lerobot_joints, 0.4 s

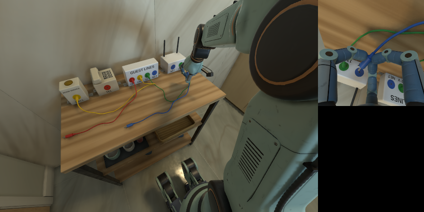R joints 25 1 102 11 44 -112, 493 -197 63, 33 -12 -94, 14 99 -8, 7, tips 0 -16 132, 7 6 129, -7 7 130. Torso joints 22. Base. Camera 90 177 460, 56 -28 -78, -44 -90 0
{"j1.pos": 25.3, "j2.pos": 1.4, "j3.pos": 101.9, "j4.pos": 10.5, "j5.pos": 43.8, "j6.pos": -112.4, "grip.pos": 5, "thumb_x.pos": 0.0, "thumb_y.pos": -15.7, "thumb_z.pos": 132.0, "index_x.pos": 6.6, "index_y.pos": 6.3, "index_z.pos": 129.3, "middle_x.pos": -6.8, "middle_y.pos": 7.3, "middle_z.pos": 130.0, "t1.pos": 22.3, "forward.pos": 0.0, "left.pos": 0.0, "turn_left.pos": 0.0}

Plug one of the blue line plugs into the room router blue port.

{"j1.pos": 22.2, "j2.pos": 6.4, "j3.pos": 99.3, "j4.pos": 9.7, "j5.pos": 36.2, "j6.pos": -125.6, "grip.pos": 0, "thumb_x.pos": 0.0, "thumb_y.pos": -8.5, "thumb_z.pos": 127.7, "index_x.pos": 3.3, "index_y.pos": 2.2, "index_z.pos": 126.1, "middle_x.pos": -2.8, "middle_y.pos": 1.3, "middle_z.pos": 125.7, "t1.pos": 22.2, "forward.pos": -0.1, "left.pos": 0.0, "turn_left.pos": 0.0}
